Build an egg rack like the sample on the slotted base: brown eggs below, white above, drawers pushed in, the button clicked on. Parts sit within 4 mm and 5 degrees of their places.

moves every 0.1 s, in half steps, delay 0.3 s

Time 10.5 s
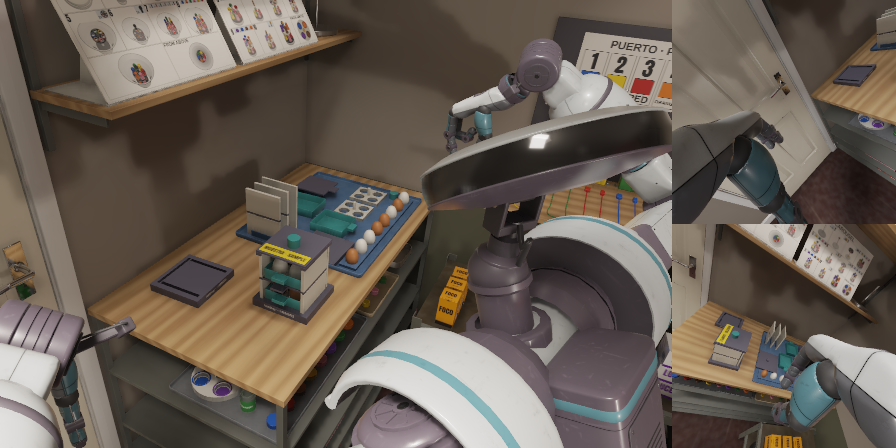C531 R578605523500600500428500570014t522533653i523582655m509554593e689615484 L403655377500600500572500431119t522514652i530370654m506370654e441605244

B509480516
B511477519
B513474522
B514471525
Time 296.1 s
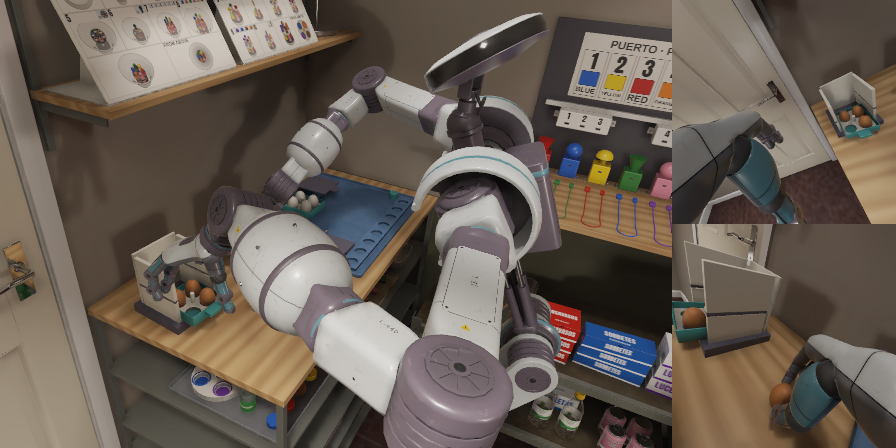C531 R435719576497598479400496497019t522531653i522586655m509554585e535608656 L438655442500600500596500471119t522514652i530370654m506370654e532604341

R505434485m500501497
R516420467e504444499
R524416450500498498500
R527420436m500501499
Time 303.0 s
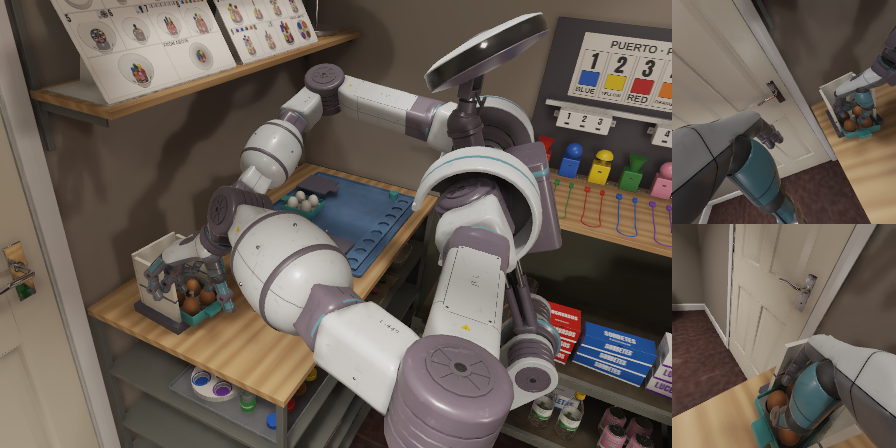C531 R418698508499598478401497490023t522528653i522588655m509554592e496598614 L438655442500600500596500471119t522514652i530370654m506370654e532604341

R527488481506516499500
R541484472509526496500e483484465
R549478466511532496500e480474454
R549478466511532496500e478474450
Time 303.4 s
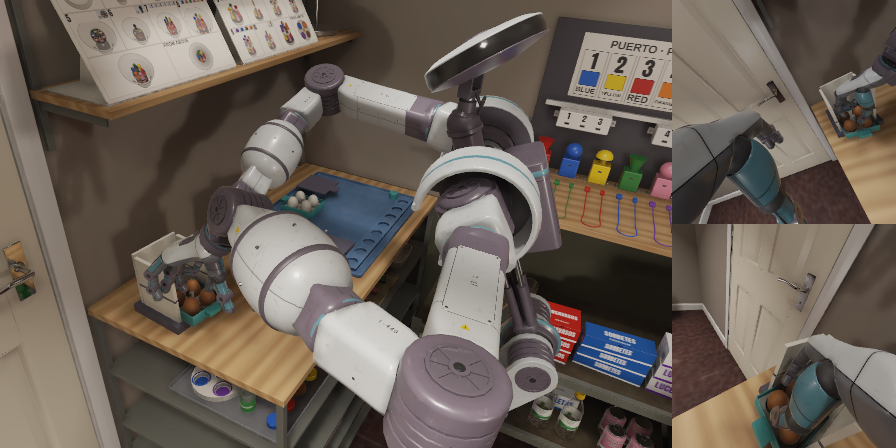C531 R420698507499598479400497494023t522528653i522588655m509554592e496598613 L438655442500600500596500471119t522514652i530370654m506370654e532604341

R542480470509526496500e480478450
R532490478507520495500
R520492486507514497500
R510496494
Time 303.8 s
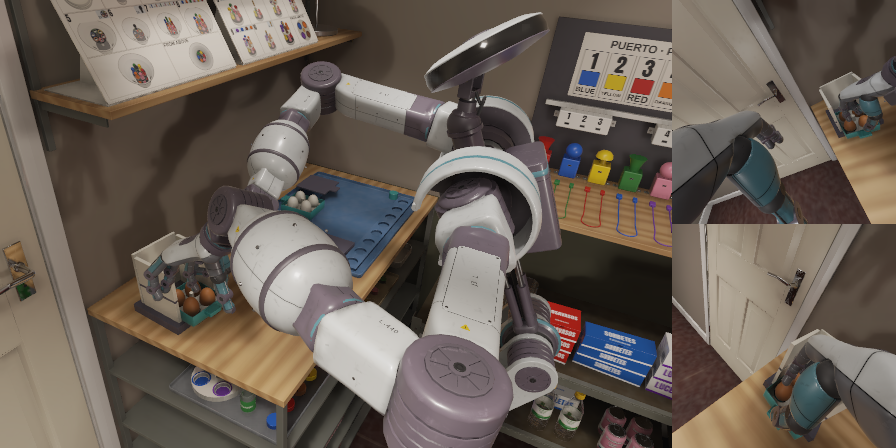C531 R430693501497599486401500515023t522528653i522588655m509554592e492594605 L438655442500600500596500471119t522514652i530370654m506370654e532604341

hold
hold
hold
Rt499495501i500506502m499500505
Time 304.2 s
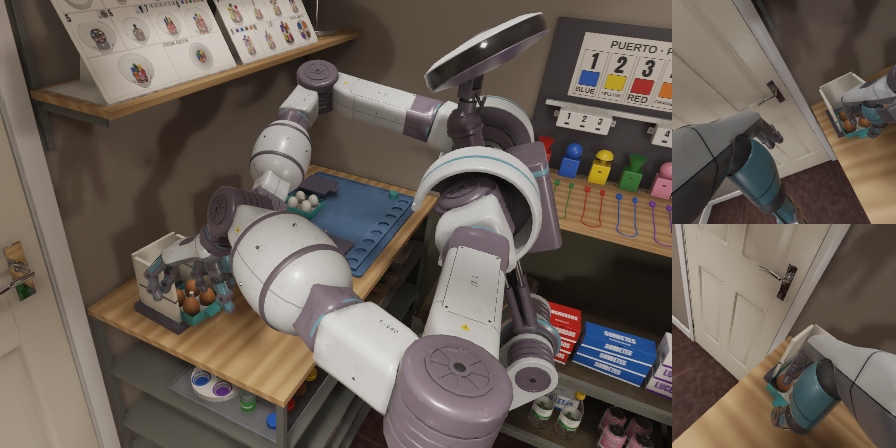C531 R433692499498599489403500523023t522528653i522588655m509554592e490592601 L438655442500600500596500471119t522514652i530370654m506370654e532604341

R502500498t499483502i500520502m498504525
Rt500473501i503528501m497530551
R500500500t500466497i505528498m498558552
Rt501475497i503521496m499568533
Rt500485497i505513497
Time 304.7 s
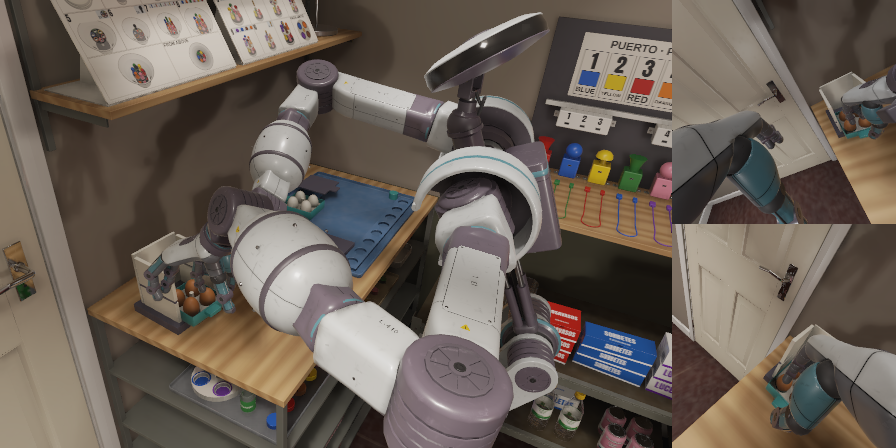C531 R434692498498599489403500523051t521512655i523608657m507560621e490592601 L438655442500600500596500471119t522514652i530370654m506370654e532604341

Rm500523501
hold
hold
hold
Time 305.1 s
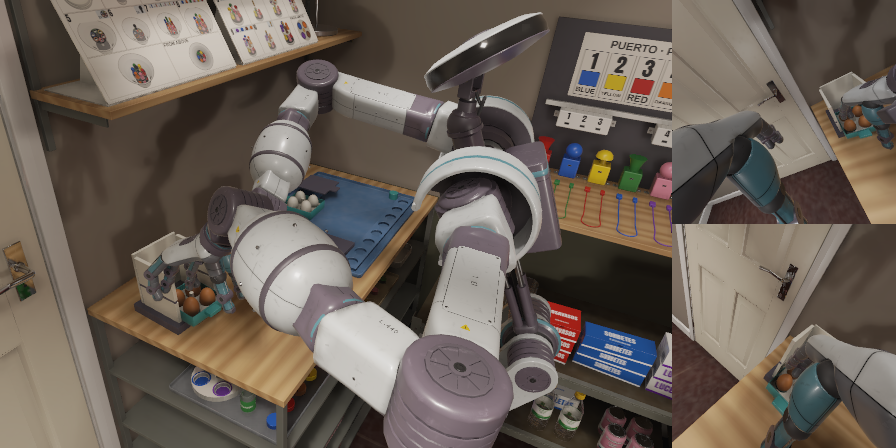C531 R433692499498599489403500523119t521487652i529630653m506627655e490592601 L438655442500600500596500471119t522514652i530370654m506370654e532604341

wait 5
R513510495502510498500t500508502i500494502m500498500
R527522488507520497500t500511502i500490502m500495500
R544534479509528498500t500513501i500488501m500492500e476516441
R548540476511532496500t500512500i500489500m500490500e475520431
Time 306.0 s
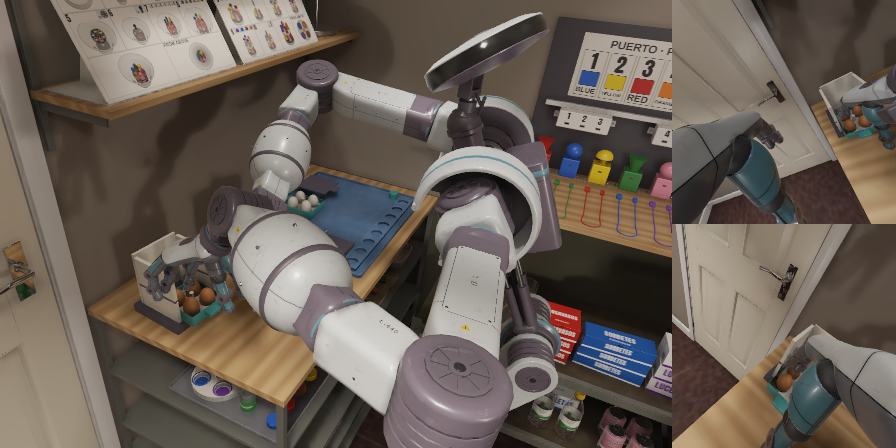C531 R434692499498599489403500523119t521487652i530630653m506630655e490593600 L438655442500600500596500471119t522514652i530370654m506370654e532604341

R548544478511532496500t500505500i500491499m500489500e475528429
R541544483511528496500t500503500i500497500m500489500e480532436
R529552490507520497500t500502500i500498500m500495500
R515552495504510499500t500501500m500501500e492556480
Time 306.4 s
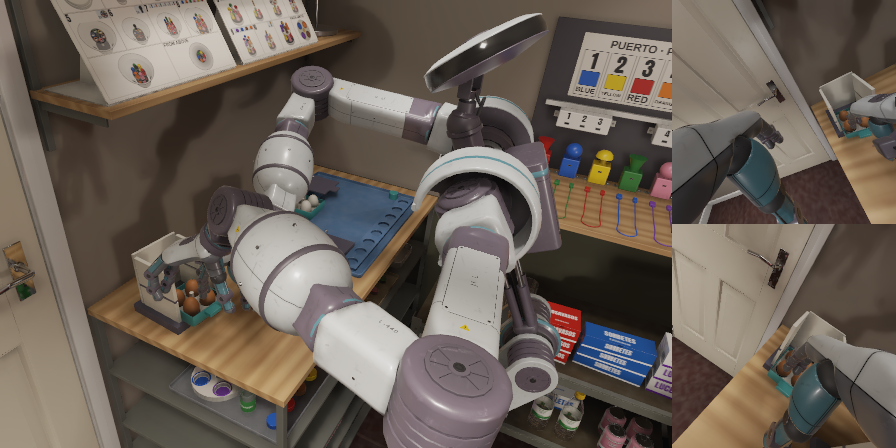C531 R442699495499600496410501543095t521503653i530615655m506620654e485597587 L438655442500600500596500471119t522514652i530370654m506370654e532604341

R506550499502504498500t500504500i500497500m500501500e498570502
R502538500t500501500i500500499m500498500e500554502
R500520500t500502500i500499500m500499500
Rt500499500i500501500m500497500
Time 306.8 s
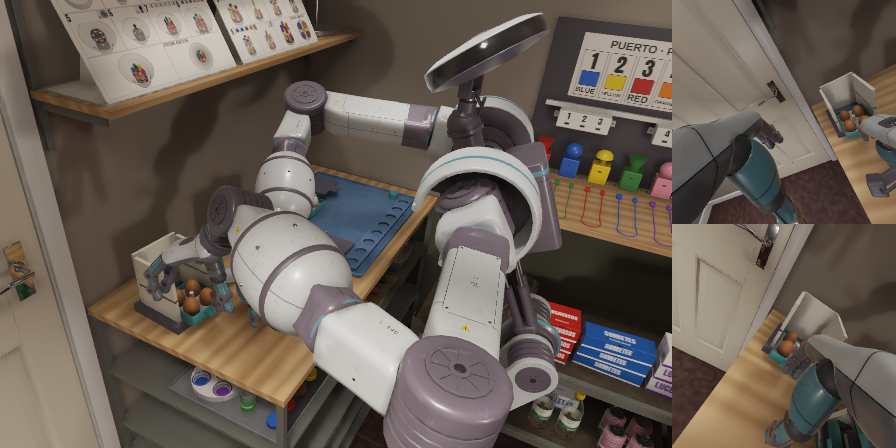C531 R448710493500600500415500553088t521504653i530611655m506614655e483609582 L438655442500600500596500471119t522514652i530370654m506370654e532604341

hold
R500500500
R498502502
R491504502500506500500
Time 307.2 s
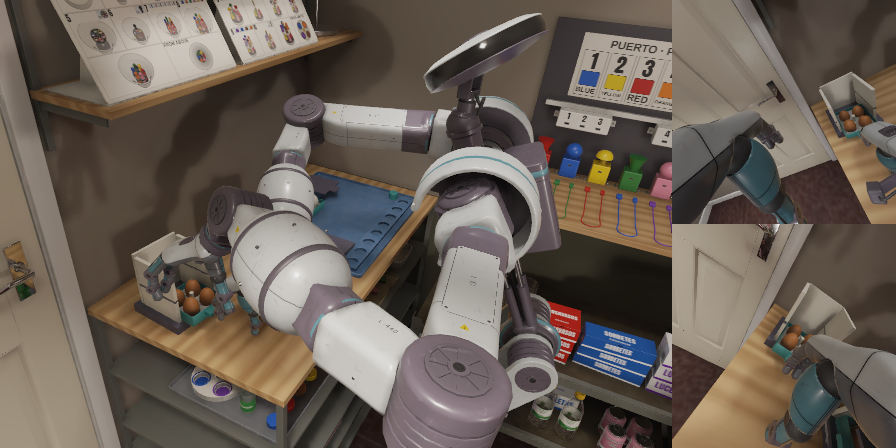C531 R448713493500600500416500554085t522506653i530611655m506612655e483612582 L438655442500600500596500471119t522514652i530370654m506370654e532604341

R483506504502510500500
R483506504502508500500
R485504505500506500500
R487502505
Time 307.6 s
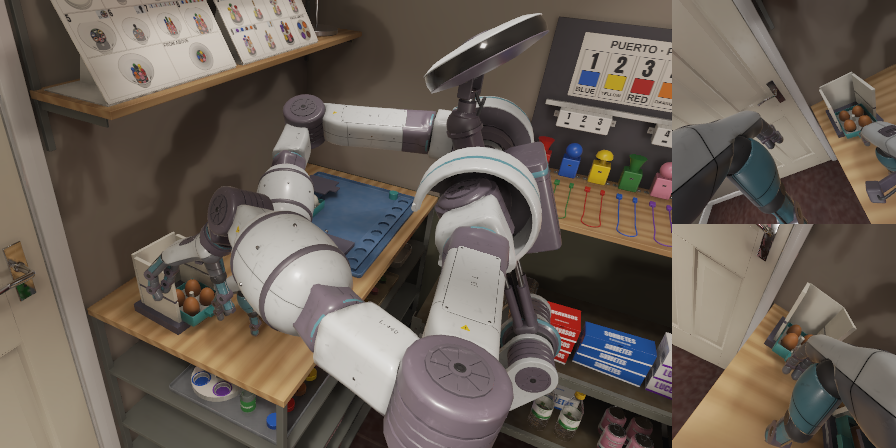C531 R447714494500600500417500556085t522505653i530611655m506611655e483613582 L438655442500600500596500471119t522514652i530370654m506370654e532604341

R488500508
R485500511
R480500516
R478502516m500502500e502492509
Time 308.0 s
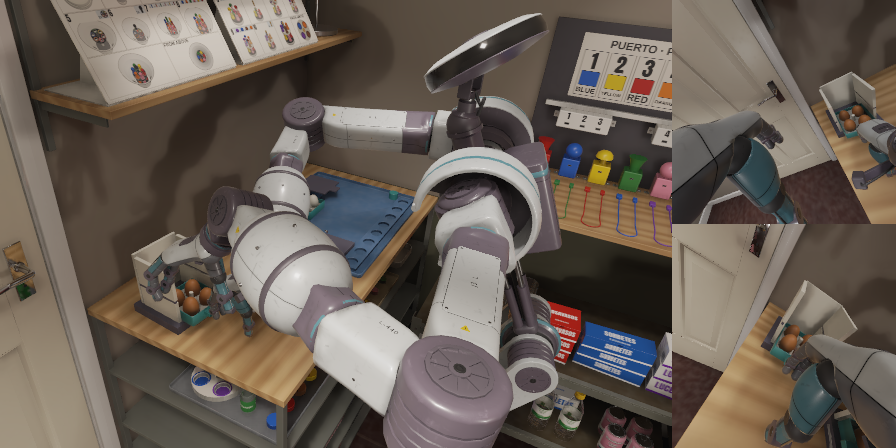C531 R443714495500600501419500559085t522505653i530611655m506610654e483614582 L438655442500600500596500471119t522514652i530370654m506370654e532604341

R480502516
R480500516
R480500516
R482500514
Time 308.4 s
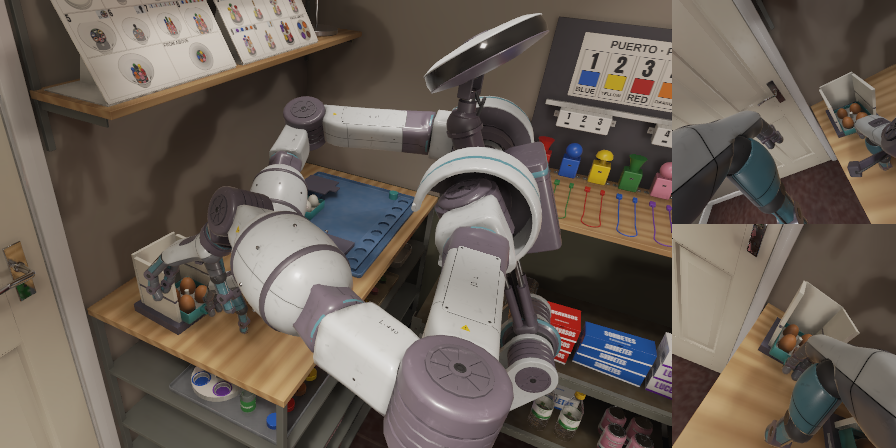C531 R439714497500600501419500559085t522505653i530611655m506610654e484612584 L438654442500600500596500471119t522514652i530370654m506370654e532604341

R485500513
R487502511
R488502509
hold
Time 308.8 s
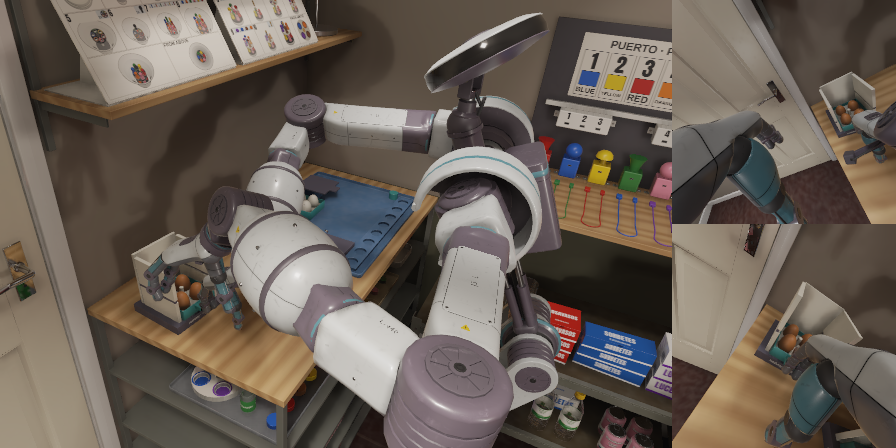C531 R436714501500600501419500559085t522505653i530611655m506611654e484613586 L438655442500600500596500471119t522514652i530370654m506370654e532604341

hold
hold
R507490495
R512476492e498480498
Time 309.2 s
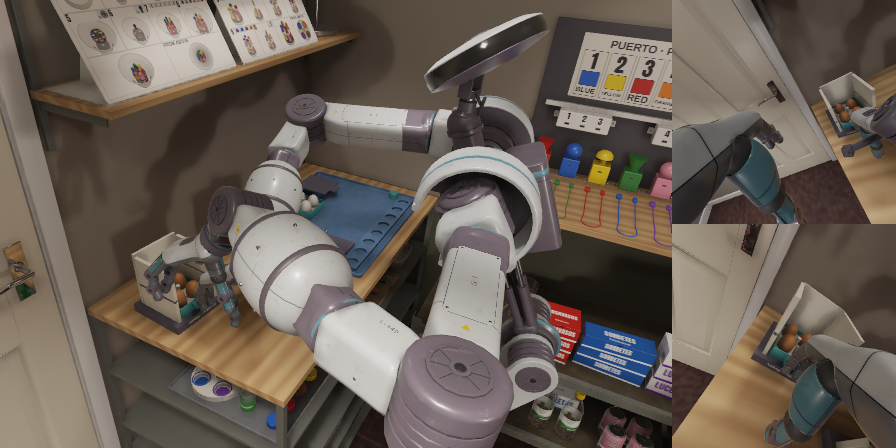C531 R434714502500600501419500559085t522505653i530611655m506610654e484613587 L438655442500600500596500471119t522514652i530370654m506370654e532604341

R512456491e500466500
R510442494
R507446495m500499500
R505466497
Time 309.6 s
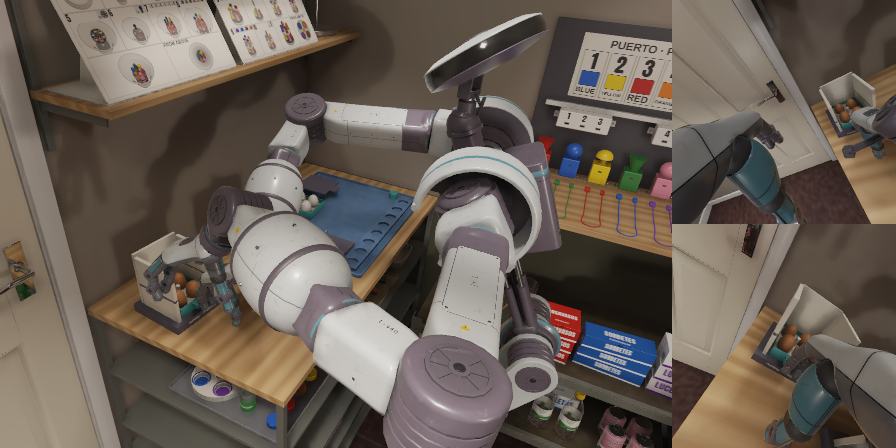C531 R435711501500600501419500559086t522505653i530611655m506611654e484609586 L438655442500600500596500471119t522514652i530370654m506370654e532604341

R500482498
hold
hold
hold
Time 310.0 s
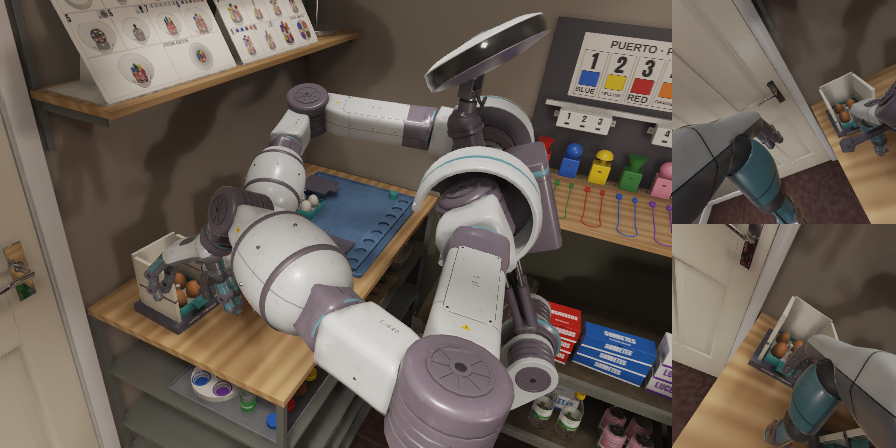C531 R437702500500600500419500559085t522505653i530611655m506611654e485605588 L438655442500600500596500471119t522514652i530370654m506370654e532604341

hold
Rt500498500i499503500m500494499
Rt500492500i497509500m500473489
Rt501491501i494511500m501450463
Rt501489500i493514498m502454446
Rt500491499m502475454
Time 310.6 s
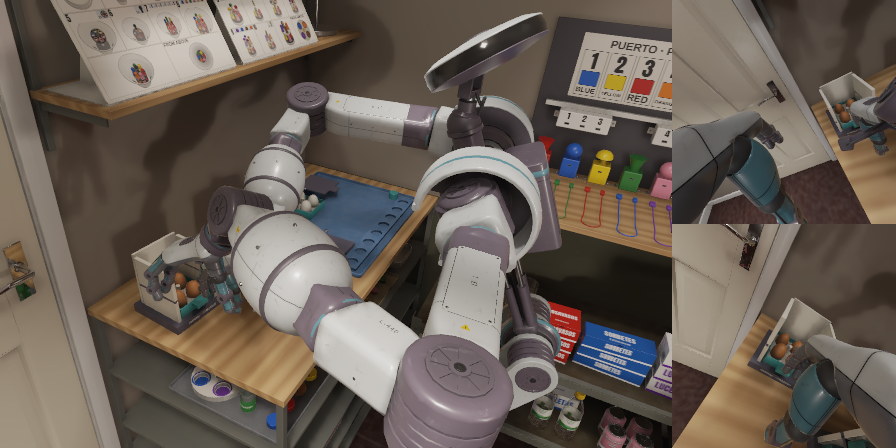C531 R437701500500600500419500559085t521504653i529613655m506606654e485605588 L438655442500600500596500471119t522514652i530370654m506370654e532604341

Rt499491498
Ri499502499m501499492
Rt500497499i500501500
hold
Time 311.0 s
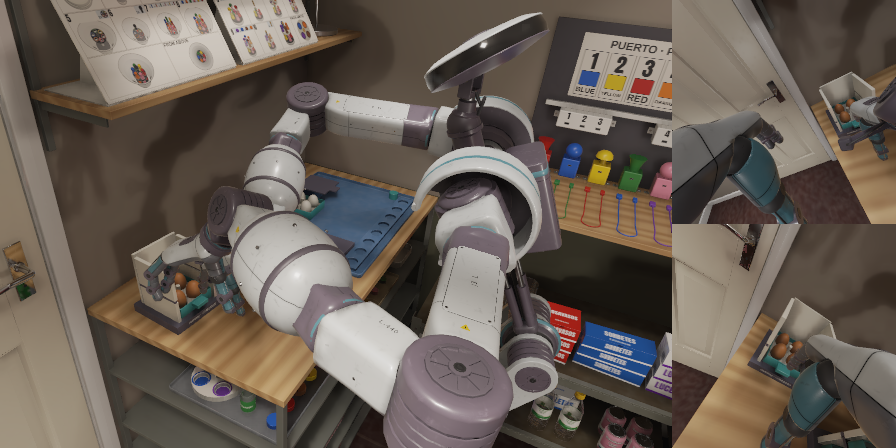C531 R437701500500600501419500559082t522489653i522628653m508555596e485605588 L438655442500600500596500471119t522514652i530370654m506370654e532604341

hold
R483508513505496505500
R468518525508490512500e500496500
R460526530508490512500e501498504
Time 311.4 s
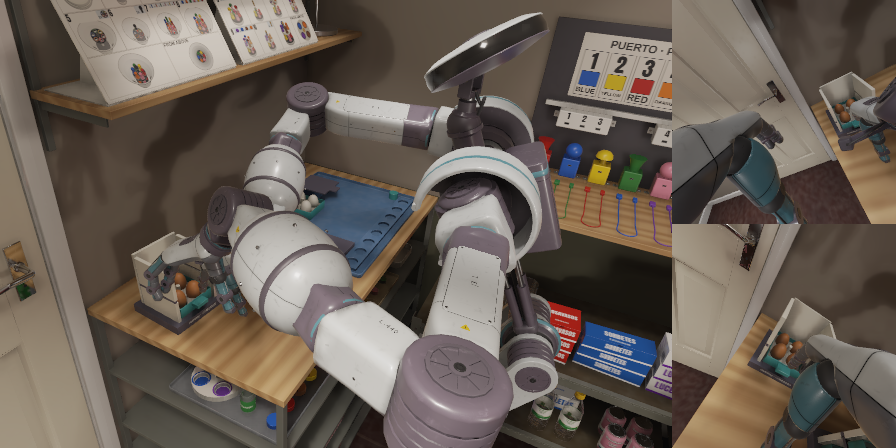C531 R437701500500600500419500559085t521486652i522630653m509555593e485605588 L438655442500600500596500471119t522514652i530370654m506370654e532604341

R465528529506492510500
R473528521505496507500
R485528511
R493516503
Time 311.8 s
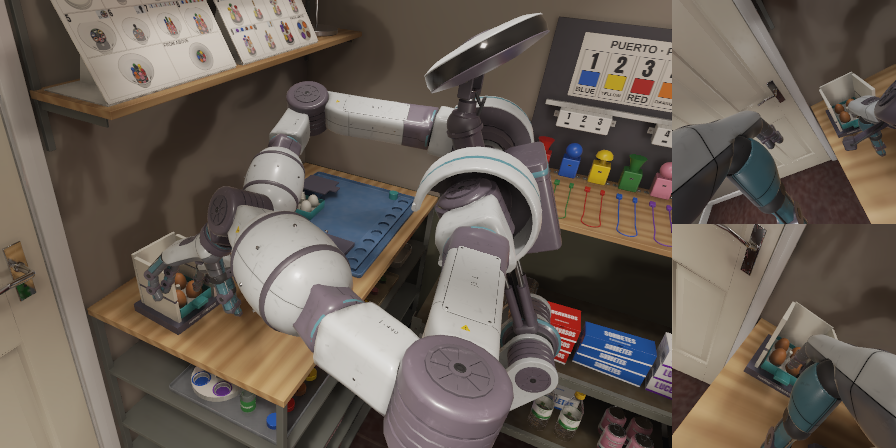C531 R430705505493600505416492554085t521486652i522629653m509555593e485605588 L438655442500600500596500471119t522514652i530370654m506370654e532604341

R498506502
hold
hold
hold
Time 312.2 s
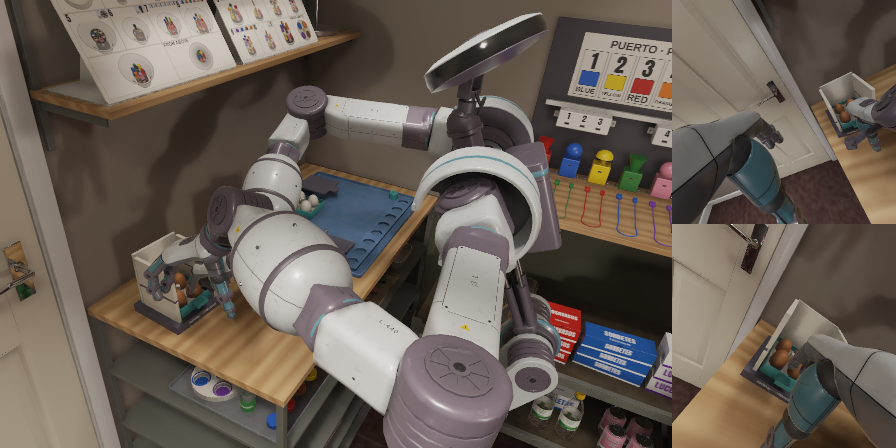C531 R427710507491599506416489553085t521486652i522629653m509555593e485608588 L438655442500600500596500471119t522514652i530370654m506370654e532604341

R500504500
R500508502
R500512502
R500512502e502522509
R500512500e504532511
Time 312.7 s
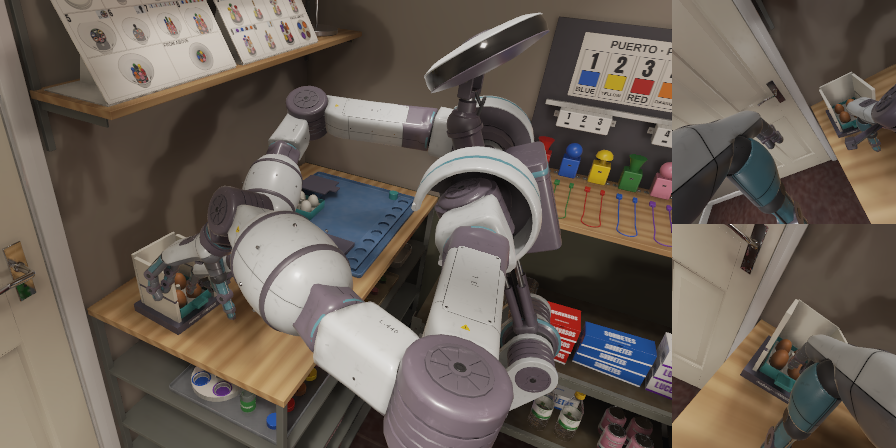C531 R427711507491599506416489553085t521486652i522629653m509555593e485608588 L438655442500600500596500471119t522514652i530370654m506370654e532604341

R500512500e504534511
R500508500
R502512500
R500510500
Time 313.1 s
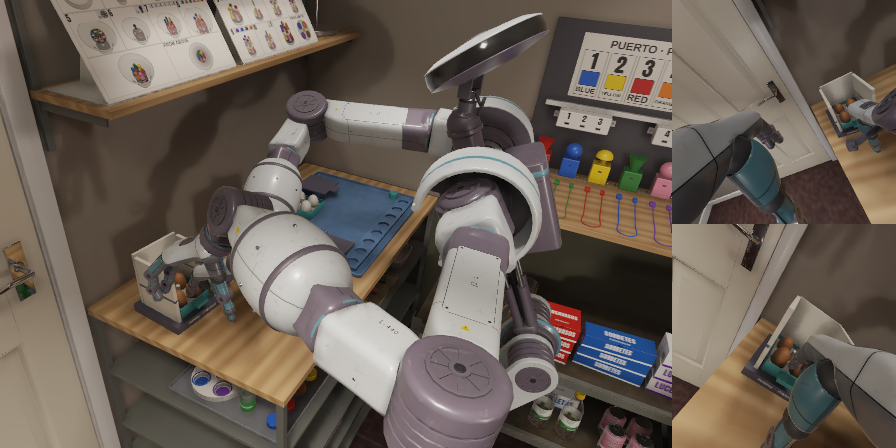C531 R427713508491599506416489553085t521486652i522629653m509555593e485613590 L438655442500600500596500471119t522514652i530370654m506370654e532604341

R500512500
hold
hold
hold
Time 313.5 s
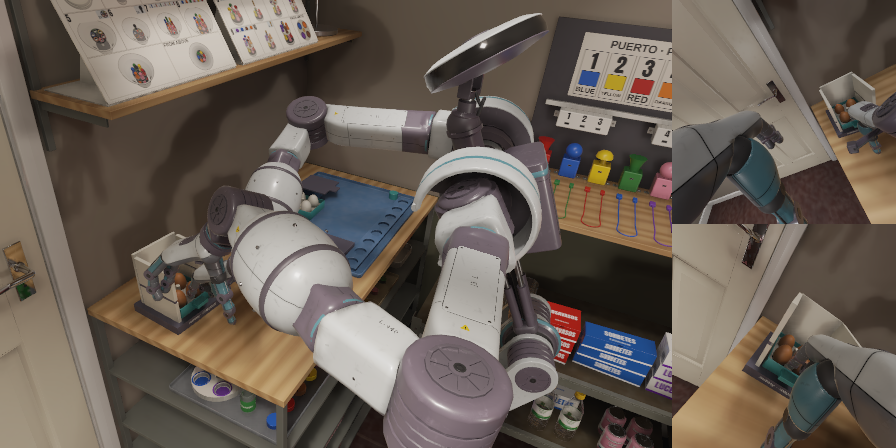C531 R427715508491599506416489553085t521486652i522629653m509555593e485616590 L438655442500600500596500471119t522514652i530370654m506370654e532604341

R502500498
hold
R503500497
R503500497
R505500497
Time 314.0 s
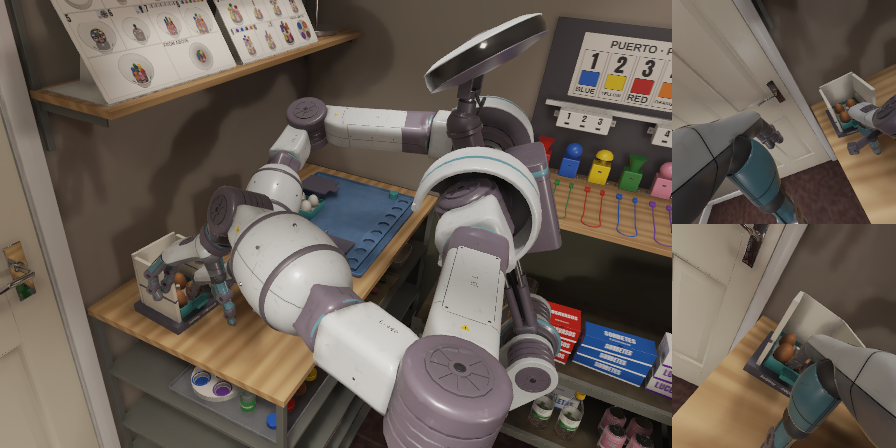C531 R427715507491599506416489553085t521486652i522629653m509555593e485616590 L438655442500600500596500471119t522514652i530370654m506370654e532604341

hold
hold
hold
R504500499
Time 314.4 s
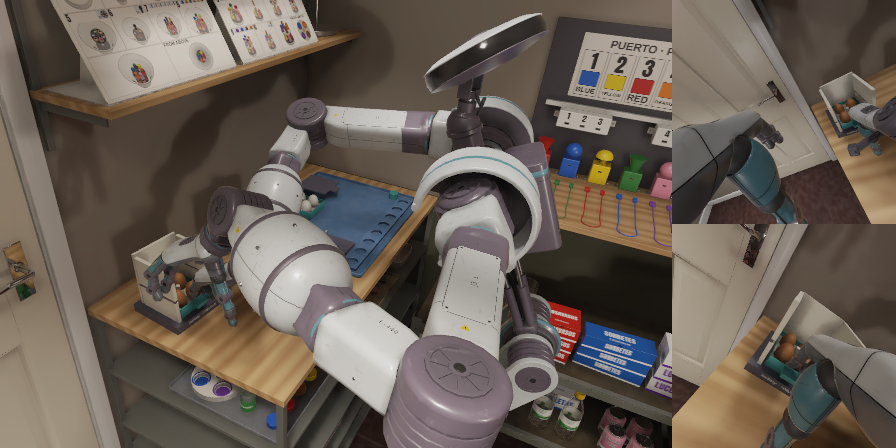C531 R428715507491599506416489553086t521486652i522630653m509555593e485616589 L438655442500600500596500471119t522514652i530370654m506370654e532604341

R505500497
hold
Ri499499500
R500498502
R497494503
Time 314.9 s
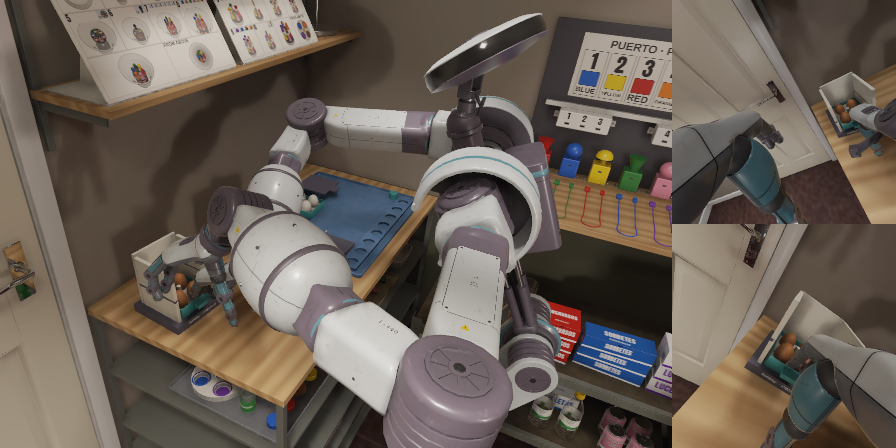C531 R429715507491599506416489553086t521486652i522630653m509555593e485616589 L438655442500600500596500471119t522514652i530370654m506370654e532604341

R497484503
R498472500
R503464497i501500500e500474502
R508460494e500470502
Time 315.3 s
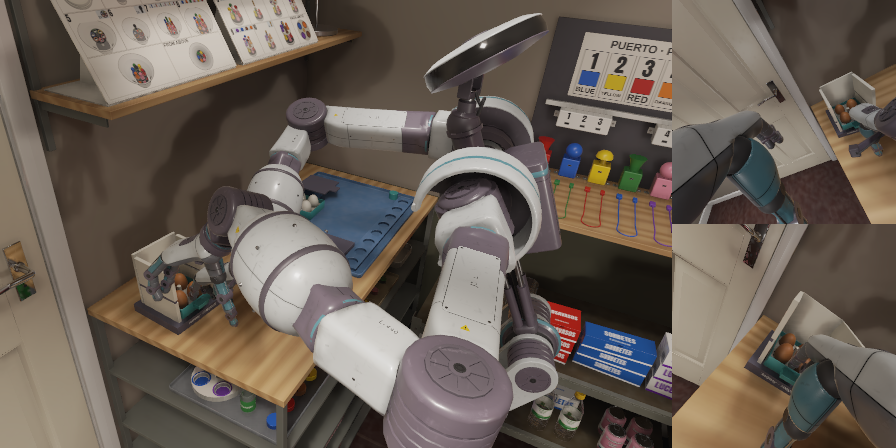C531 R428715507491599506416489553085t521486652i521629653m509555593e485616590 L438655442500600500596500471119t522514652i530370654m506370654e532604341

R512464492e500476502
R512470494i500501500e500482500
R505484497
R500494498
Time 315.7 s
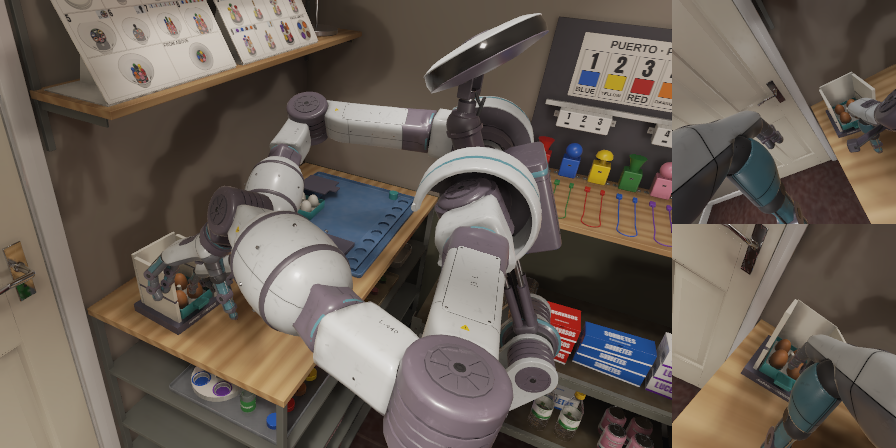C531 R429707506491599506416489553085t521486652i522629653m509555593e485610591 L438655442500600500596500471119t522514652i530370654m506370654e532604341

hold
hold
R505474495
R510446490
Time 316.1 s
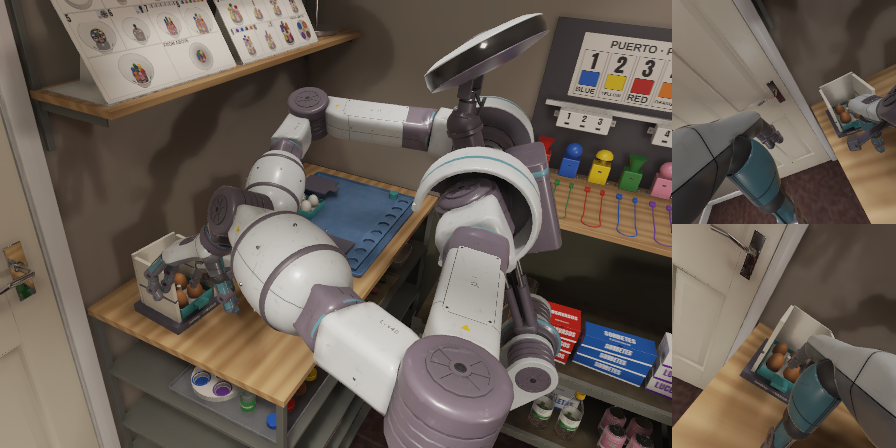C531 R430704506491599506416489553086t521486652i522630653m509555593e486609591 L438655442500600500596500471119t522514652i530370654m506370654e532604341

R516418485e502450500
R516406485500498500500e504440501
R497410487498488498500e509442514
R474430498499476494500e514454528
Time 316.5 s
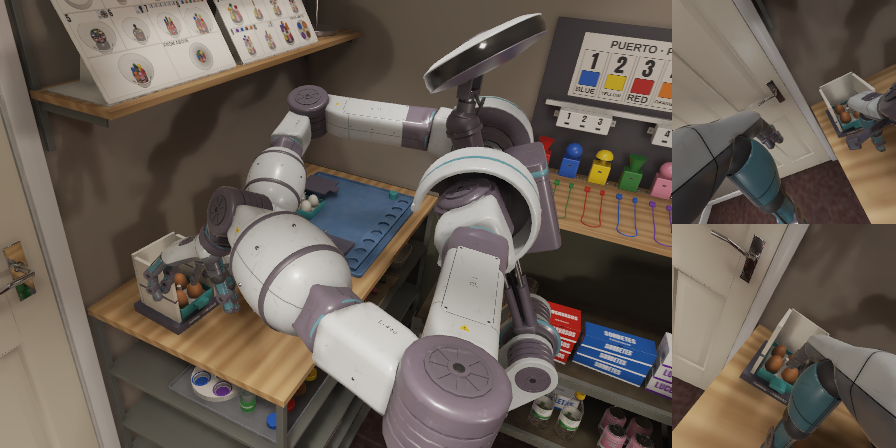C531 R432695504491599506416489553086t521486652i522630653m509555593e486604591 L438655442500600500596500471119t522514652i530370654m506370654e532604341

R455456508500466492500e517472541
R446476512497462493500e518486545
R444490514495462493500e517494543
R444492514495462493500e516496538
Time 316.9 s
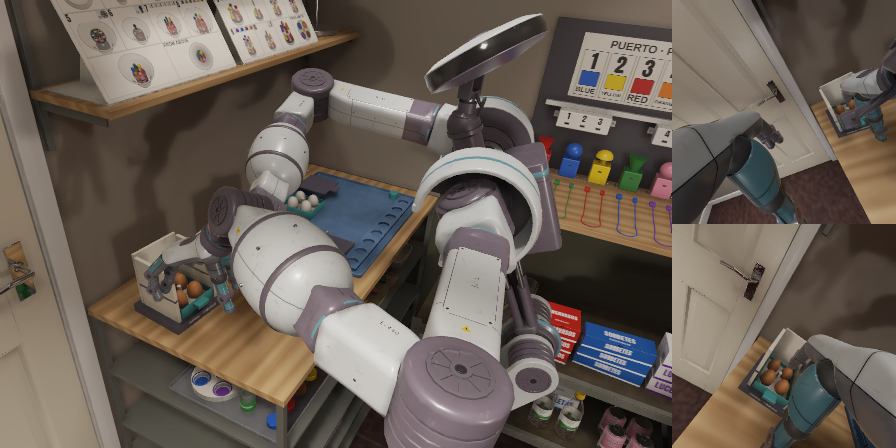C531 R430680502492600505410491543086t521486652i522630653m509555593e488594596 L438654442500600500596500471119t522514652i530370654m506370654e532604341

R443492516497462493500e516502538
R444492512497462495500e512506529
R448496505497468497500e506512518
R453506498497476497500e500512502
